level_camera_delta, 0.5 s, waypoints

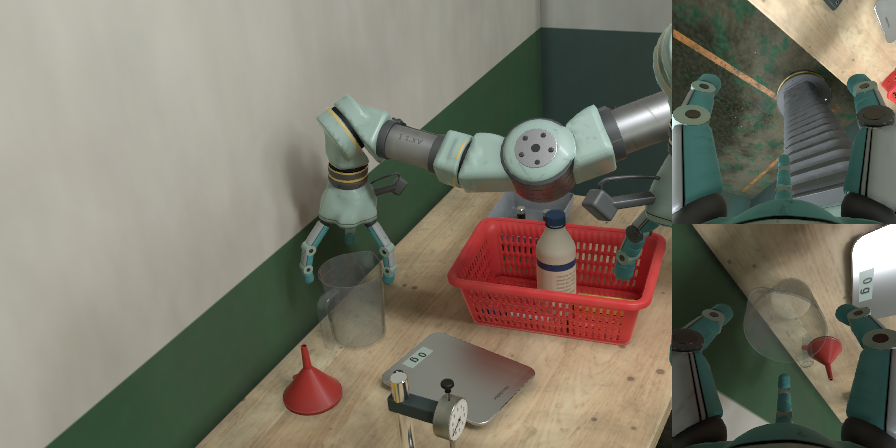R -76 727 1214, -12 99 7, -6 7 -100, 124, tips 0 -70 147, 61 35 147, -61 35 147. L 267 496 689, 0 100 0, -54 0 84, 142, tips 0 82 147, 71 -41 147, -71 -41 147. Camera 868, -6 47 88, 99 13 0

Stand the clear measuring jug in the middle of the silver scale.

R499533501500500500499t500500500i500500500m500500500 L500500500500500500500
